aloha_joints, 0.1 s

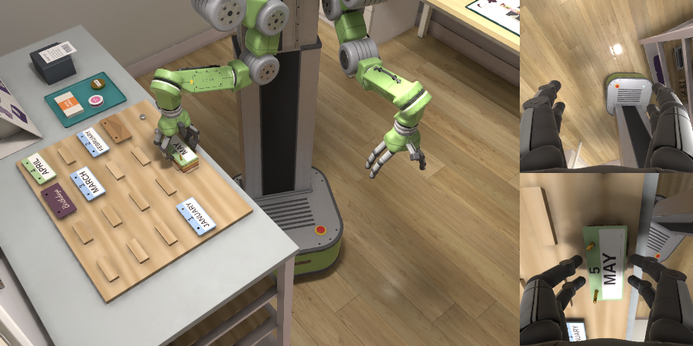R joints 67 -61 58 113 125 141 -59, 150 -365 57, 0 0 -100, -45 89 0, 67, tips 18 -42 147, 18 42 146, -18 42 146, -18 -42 147. L joints 7 -45 86 71 59 -147 142, 394 235 98, 0 0 -100, 0 -100 0, 126, tips 18 74 147, 18 -74 147, -18 -74 147, -18 74 147. Torso joints 705. Base. Camera 1338 -324 1285, -64 11 -76, 20 98 -2
[0.119, -0.778, 1.494, 1.241, 1.030, -2.559, 2.482, 1.00, 0.018, 0.074, 0.147, 0.018, -0.074, 0.147, -0.018, -0.074, 0.147, -0.018, 0.074, 0.147, 1.175, -1.058, 1.005, 1.967, 2.185, 2.462, -1.025, 0.53, 0.018, -0.042, 0.147, 0.018, 0.042, 0.146, -0.018, 0.042, 0.146, -0.018, -0.042, 0.147, 0.705, 0.000, 0.000, 0.000]

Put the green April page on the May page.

[0.119, -0.778, 1.494, 1.241, 1.030, -2.559, 2.482, 1.00, 0.018, 0.074, 0.147, 0.018, -0.074, 0.147, -0.018, -0.074, 0.147, -0.018, 0.074, 0.147, 1.176, -1.066, 1.022, 1.965, 2.176, 2.475, -1.035, 0.54, 0.018, -0.042, 0.147, 0.018, 0.042, 0.146, -0.018, 0.042, 0.146, -0.018, -0.042, 0.147, 0.705, 0.000, 0.000, 0.000]
